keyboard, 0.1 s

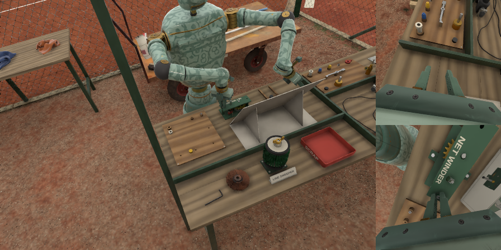R 60 959 1000, 0 100 0, 88 0 -48, 9. L 506 951 1113, 60 77 21, 32 1 -95, 37. Base. Camera 1025, -11 73 67, 99 15 0

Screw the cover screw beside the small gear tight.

R> e11 x8
